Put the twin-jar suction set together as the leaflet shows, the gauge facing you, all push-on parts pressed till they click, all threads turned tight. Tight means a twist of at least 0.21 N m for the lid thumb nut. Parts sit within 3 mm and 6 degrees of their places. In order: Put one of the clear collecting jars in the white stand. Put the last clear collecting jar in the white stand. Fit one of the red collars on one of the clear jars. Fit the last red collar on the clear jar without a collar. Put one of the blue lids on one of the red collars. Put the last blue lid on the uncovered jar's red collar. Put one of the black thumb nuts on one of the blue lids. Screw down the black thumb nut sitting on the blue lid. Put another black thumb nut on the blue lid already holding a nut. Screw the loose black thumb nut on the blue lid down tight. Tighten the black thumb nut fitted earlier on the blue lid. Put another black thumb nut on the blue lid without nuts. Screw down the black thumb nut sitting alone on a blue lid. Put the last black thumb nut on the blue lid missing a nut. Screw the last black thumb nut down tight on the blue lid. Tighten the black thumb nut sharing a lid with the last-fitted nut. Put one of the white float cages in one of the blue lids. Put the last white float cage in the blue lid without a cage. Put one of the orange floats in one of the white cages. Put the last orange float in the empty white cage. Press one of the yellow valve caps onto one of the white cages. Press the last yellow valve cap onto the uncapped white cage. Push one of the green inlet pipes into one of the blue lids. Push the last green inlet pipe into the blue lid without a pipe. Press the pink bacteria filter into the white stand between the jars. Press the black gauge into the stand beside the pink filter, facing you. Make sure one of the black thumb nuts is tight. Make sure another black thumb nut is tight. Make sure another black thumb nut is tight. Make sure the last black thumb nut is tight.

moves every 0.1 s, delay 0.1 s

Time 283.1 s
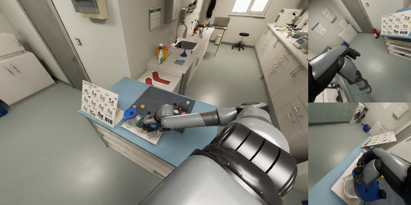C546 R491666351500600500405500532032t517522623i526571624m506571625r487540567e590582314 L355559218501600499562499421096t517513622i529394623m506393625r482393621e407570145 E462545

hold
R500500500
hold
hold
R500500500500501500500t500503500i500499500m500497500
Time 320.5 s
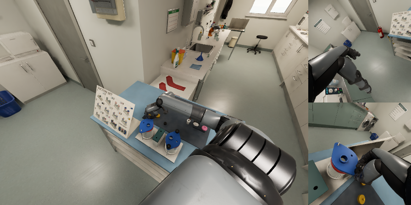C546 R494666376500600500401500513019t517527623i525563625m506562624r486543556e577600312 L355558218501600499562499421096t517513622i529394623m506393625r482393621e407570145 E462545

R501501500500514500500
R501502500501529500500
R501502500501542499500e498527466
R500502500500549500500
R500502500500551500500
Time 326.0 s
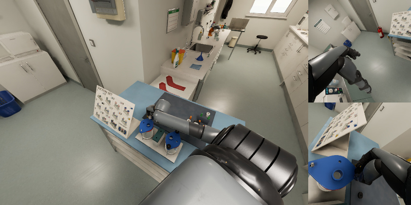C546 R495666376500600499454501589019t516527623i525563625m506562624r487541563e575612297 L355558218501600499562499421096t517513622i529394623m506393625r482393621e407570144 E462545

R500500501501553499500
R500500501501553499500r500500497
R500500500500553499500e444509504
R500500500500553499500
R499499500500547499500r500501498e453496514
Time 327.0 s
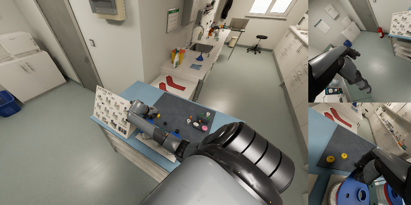C546 R495666376500600500581500558019t516527623i525563625m506562624r487542557e535623294 L355558218501600499562499421096t517513622i529394623m506393625r482393621e407570144 E462545

Rt503510498
hold
R499498499t502511497m500495498
Rt502513497i499491497m500494498
Rt502511497m500495498
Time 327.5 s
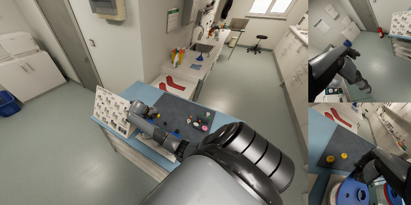C546 R495666376500600500581500558019t517528623i525564625m506563624r486543556e535623295 L355558218501600499562499421096t517513622i529394623m506393625r482393621e407570144 E462545

Rt502509498i499492498
Ri499493498m500496498
R499499499500499500500t501504499i500497499m500498499
R500499499500496500500t500499500i500500499m500501500
R500499500500481500500i500501500
R499499500500462500500t500498500i500501500m500501500
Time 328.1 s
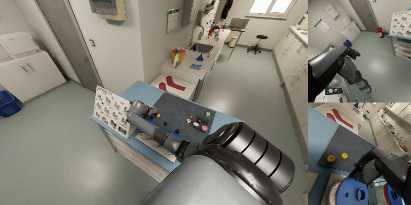C546 R495666376500600500577500563021t517527623i525565625m506564625r486543556e536623294 L355558218501600499562499421096t517513622i529394623m506393625r482393621e407570144 E462545

R500499500500450500500t500498500i500502500m500502500e554498494
R501499500500447500500t500496500i500503500m500504500
R500500499500447501500i501506499m500506499r500498504
R500501500499447501500i500504500r500499505e553478508
R500501500499448500500m500502500r500499505
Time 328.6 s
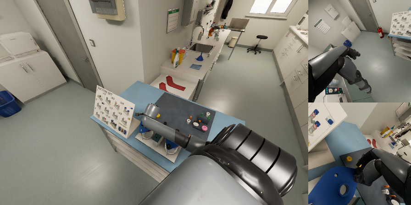C546 R494666376500600500494500600030t517523623i526570625m506570624r487542558e562620292 L355558218501600499562499421096t517513622i529394623m506393625r482393621e407570145 E462545

R501500500500448501500r500499506
R502499500500450501500r500499505
R502499501499452501500r500499504
R501499502499455500500
R502499503499458500500
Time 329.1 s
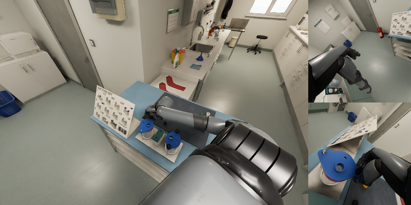C546 R494666375501600501415501553032t517522623i526571625m506571625r487540566e582600307 L355558218501600499562499421096t517513622i529394623m506393625r482393621e407570145 E462545

R502499503499459500500
R501498503499456500500
R500498501498454500500
R499497499498466501500
R499498500499486501500
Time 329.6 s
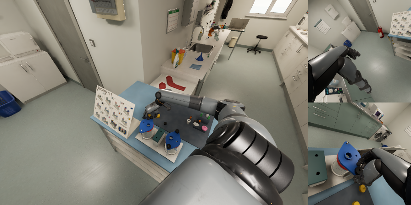C546 R495666375501600501403501476032t517522623i526571625m506571625r487540566e576588323 L355558218501600499562499421096t517513622i529394623m506393625r482393621e407570144 E462545

R500499500499497500500
hold
Ri500498500m500499500
Rt500504500i499494500m500495500
R501501501500501500500
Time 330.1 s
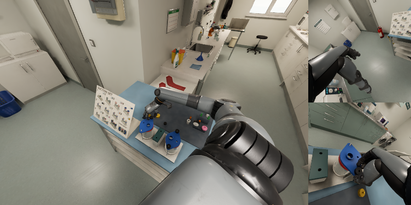C546 R495665375500600500405500470031t517522623i526570625m506570625r487540566e573589324 L355558218501600499562499421096t517513622i529394623m506393625r482393621e407570145 E462545

R501501501500502500500i499494500m500495500
R501500500500504500500t500503501i499494500m500495500
R501500500500518500500t500503500i500499499m500495500
R501500501500536500500t501500500i500497499m500499500e524498485
R502500501500544500500t501506498i500494498m500498498r500500499e525503479
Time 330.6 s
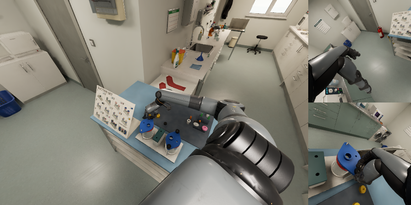C546 R495666375501600500401501490021t516526624i525565625m506563625r487540566e576588323 L355558218501600499562499421096t517513622i529394623m506393625r482393621e407570144 E462545

R501500500500542500500t501511497i499490498m500495497r500500497
R500500500501541500500t501515496i499489497m500493497e512520474
R499500500501543501500i499489497r500500497
R499500500501547501500r500500497
R500500500501550500500t503514496r500500497
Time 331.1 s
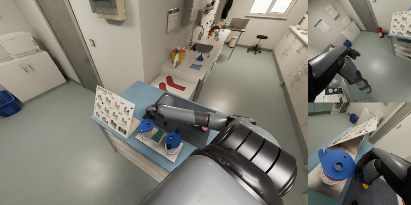C546 R495666375500600499424501565019t516528623i525564625m506563624r487540563e584596309 L355558218501600499562499421096t517513622i529394623m506393625r482393621e407570144 E462545

R500500500501552499500r500500497
R500500500501553499500r500500497
R500500500501554499500
R500500500500553499500e447522492
R500500500500553499500r500501498
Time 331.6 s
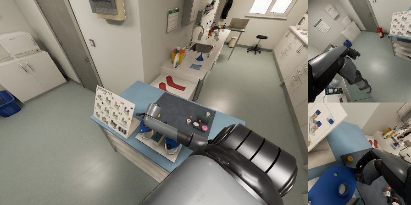C546 R495666376499600499511501599019t516528623i525564625m506563624r487540559e565619294 L355558218501600499562499421096t517513622i529394623m506393625r482393621e407570145 E462545

R501499500500553499500
R500499500500553499500
R500499499500538498500r500502499e459498509
hold
R500499499499503499500t503513497m500495498
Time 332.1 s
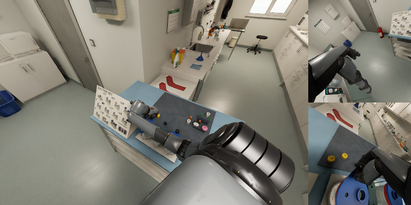C546 R496666376500600500581500559019t516528623i525564625m506563624r487542557e538623295 L355559218501600499562499421096t517513622i529394623m506393625r482393621e407570144 E462545

Rt503509498i499493498m500497499
R500499499500500500500t502508498
R500499499500499500500t500504499i500497499m500499499
R499500499500496500500t499500500i500499500m500501500
R500500499500481500500t499499500i500501500
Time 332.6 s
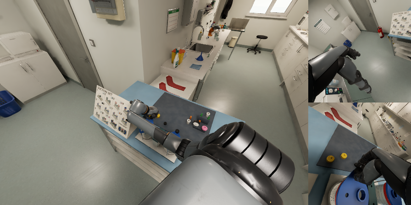C546 R495666376500600500581500559020t517527623i525565625m506563624r486543556e536622295 L355558218501600499562499421096t517513622i529394623m506393625r482393621e407570144 E462545

R500500499500462501500t500498500i500501500m500501500
R500500499500450501500t500498500i500502500m500502500e555497494
R500500499500447500500t500496500i500503500m500504500
R500500500500447500500t500497500i501506499m500507500r500498504
R500500501500448501500t500498500i500504499m500505500r500499505e553476508
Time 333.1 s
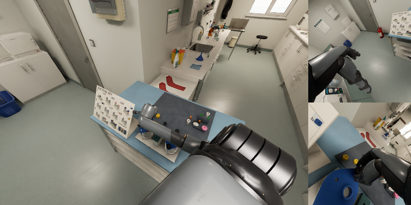C546 R494666376501600500515500599027t516524623i525568625m506567624r486543556e557621294 L355558218501600499562499421096t517513622i529394623m506393625r482393621e406570145 E462545

R500500500500448501500r500499505
R501500500500448501500r500499506
R501499500499449501500r500499505
R501499501499452501500r500499504
R502499502499455501500
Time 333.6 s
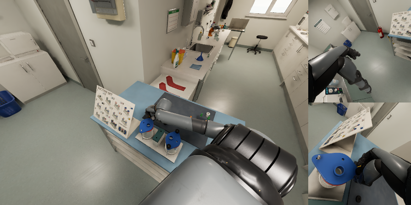C546 R494666375501600500426501567032t516523623i526571624m506571624r487540565e581604304 L355558218501600499562499421096t517513622i529394623m506393625r482393621e407570145 E462545

R502498503499458501500r500500501
R502498504500461500500e489475528
R501498503500459500500
R500498500499456500500
R498497500498464501500
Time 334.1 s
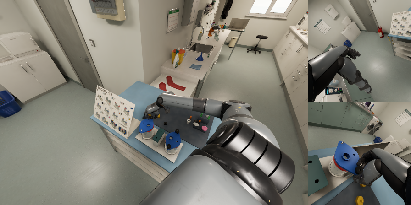C546 R496666375501600501400501494032t516522623i526571624m506571624r487540566e580587320 L355559218501600499562499421096t517513622i529394623m506393625r482393621e407570144 E462545

R498498500498482501500
hold
hold
hold
hold
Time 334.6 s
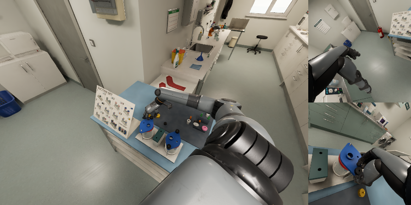C546 R495666375499600500405499470032t516522623i526571624m506571624r487540566e573588324 L355559218501600499562499421096t517513622i529394623m506393625r482393621e407570144 E462545

hold
R501501501
hold
hold
hold
R500500500t501504500i500496500m500495500
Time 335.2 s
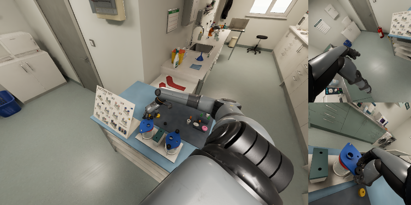C546 R495666375500600500405500470032t516522623i526571624m506571624r487540566e573588324 L355559218501600499562499421096t517513622i529394623m506393625r482393621e407570144 E462545

R500500500501501500500
R500500500501503500500i500496500m500495500
R500500500500507500500t500503500i500496500m500495500
R500500501500521499500i500496500m500499500
R501500501500536499500t500503500i500496500m500501500
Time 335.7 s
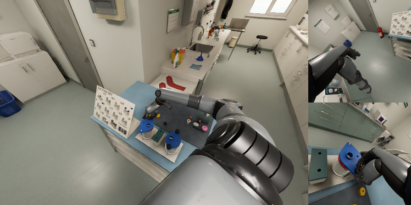C546 R495666375500600500403500475023t517526623i525567624m506566625r487540566e574588324 L355559218501600499562499421096t517513622i529394623m506393625r482393621e407570144 E462545

R501500500500541500500t500501500i500499500m500498500e524502481
R500500499501541501500t501507498i500496498m500495498r500500498e518515475
R499500499501541501500t502512497i499493498m500492497r500500497
R498501499501543501500t502513497i499492498m500492497e501539464
R498500500501546501500t502513497i499491498r500500497
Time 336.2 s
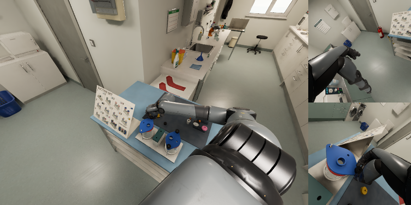C546 R495666376501600499411501545020t516529623i525566624m506564624r487540565e584592313 L355558218501600499562499421096t517513622i529394623m506393625r482393621e407570145 E462545

R499499500501550500500t502514496r500500497
R499500500501552500500
R499500501501553500500r500500497
R499500501501553499500
R499500501501554499500e446522493
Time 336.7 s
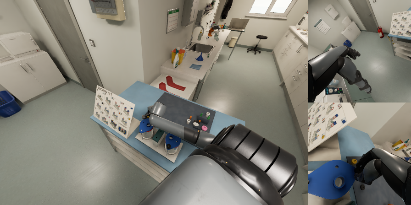C546 R495666376499600499483500599019t516529623i525565624m506563624r487540561e570616295 L355558218501600499562499421096t517513622i529394623m506393625r482393621e407570145 E462545

R500500501500554499500t503514496i499493498r500501498
R500499501500553499500
R500499501500551499500
R499499501500535499500m500495498r500501499
R499499501500514499500
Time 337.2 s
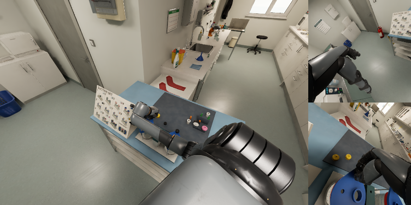C546 R495666376499600500573500568019t517528623i525564624m506562624r487541558e540623294 L355558218500600499562499421096t517513622i529394623m506393625r482393621e407570145 E462545

hold
hold
R500499501500498500500t503513497i500494498m500495498r500501499
R500500501500493499500t501505499i500498499m500498499e509500502
R500500501499475499500t499500500i500501500m500501500r500499500
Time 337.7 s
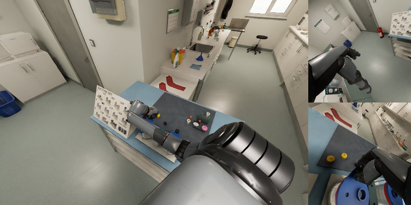C546 R495666376500600501581500559019t516528623i525565624m506563624r486542557e536623295 L355558218501600499562499421096t517513622i529394623m506393625r482393621e407570145 E462545

R500500501499457500500t499499500i500501500r500499501
R501500500499448500500t500498500i500502500m500502500e556495495
R501500499500446500500t500498500i500502500m500502500
R500500500500446500500t500497500i500504500m500504500
R500501500499446500500t500497500e552474511
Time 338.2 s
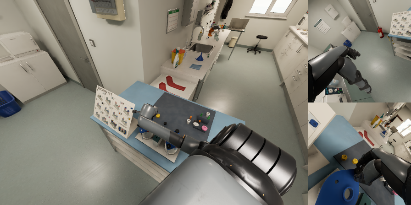C546 R495666376500600501520499598025t517525623i525567624m506565624r487542557e559621293 L355558218501600499562499421096t517513622i529394623m506393625r482393621e407570145 E462545

R500500499499447500500t500498500m500503500
R500500499500447500500t500499500i500501500m500503500r500499504
R500500499500449501500i500501500m500503500r500498506
R501499500499452501500r500498506
R502499501499454500500r500500505
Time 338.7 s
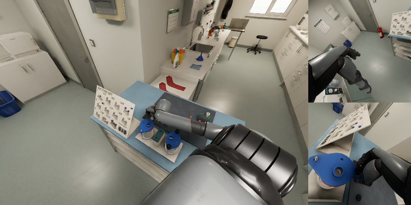C546 R495666375501600501430500571031t516522623i526570624m506570624r487541561e581603304 L355558218501600499562499421096t517513622i529394623m506393625r482393621e407570145 E462545

R502499502499458500500
R502499503499459500500r500500502
R500498501500457500500
R499498500499455501500r500500501
R499498499499468501500
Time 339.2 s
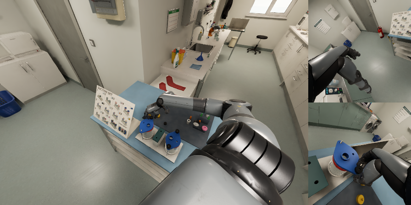C546 R496667376501600501400501498032t516522623i526571624m506571624r487540566e579586322 L355558218501600499562499421096t517513622i529394623m506393625r482393621e407570144 E462545

R498497499499487501500
hold
hold
hold
hold
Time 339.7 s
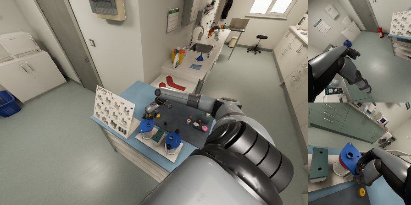C546 R495666375500600500405500470032t516522623i526571624m506571624r487540567e573587325 L355558218501600499562499421096t517513622i529394623m506393625r482393621e407570144 E462545

R500501501t500504500i500496500m500496500
R500501501500501500500m500495500
R500500500500503500500t500504500i500496500
R500500500500507500500t500504500i500496500m500495500
R501500500500521499500i500501500m500495500
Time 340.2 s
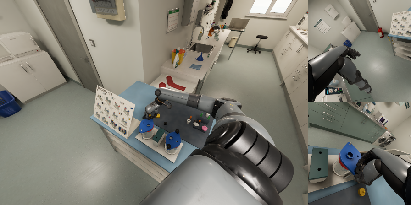C546 R495666375500600500404500472025t516526623i525567624m506567624r487540567e573587324 L355558218501600499562499421096t517513622i529394623m506393625r482393621e407570144 E462545

R501500501500536499500t500503500i500501500m500495500
R501501499500541500500t501499500i500499500m500499500e524504480
R500501498500541501500t501505499i500495499m500497498r500500499e518517474
R499500498501541501500t502511497i499492498m500495497r500500497
R498500498501543501500t502516496i499492498m500492497e502538465
